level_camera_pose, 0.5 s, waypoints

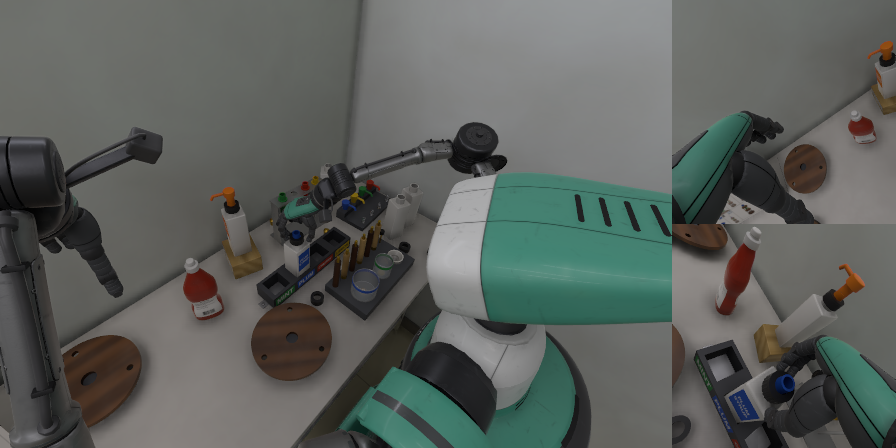R -63 615 590, 0 100 1, -99 0 16, 46, tips 15 16 125, 24 77 125, 6 77 125, -10 40 66, -22 39 59. L -288 328 255, 1 100 1, 74 0 -67, 96, tips 15 12 123, 21 -106 124, 4 -106 125, -13 -107 122, -28 -104 102. Base. Camera 800, 5 69 72, 100 -7 0
R484654398500600501401500516046t500500500i500500500m500500500r500500500l500500500 L428582314501600501574500433096t500500500i500500500m500500500r500500500l500500500 B500500500

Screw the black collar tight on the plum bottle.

R484654398500600500419500441046
